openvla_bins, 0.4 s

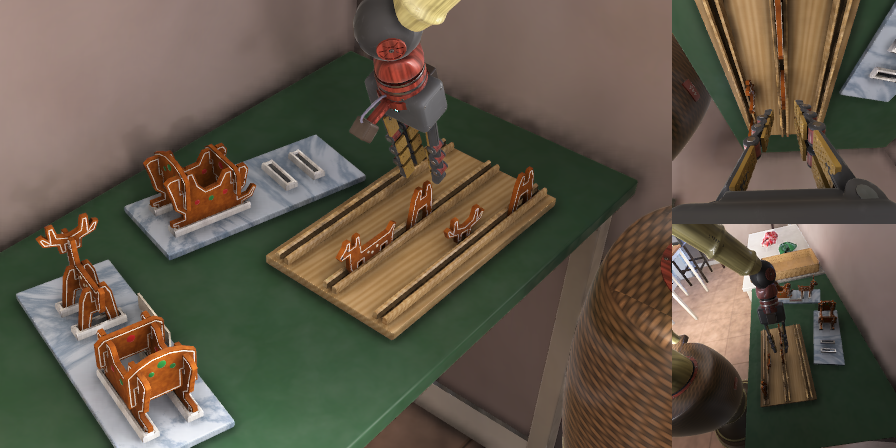R 121 -83 1509, 22 54 81, -76 -43 49, 32. Camera 997, 4 -78 -63

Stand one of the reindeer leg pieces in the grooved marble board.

128 136 134 128 128 128 61
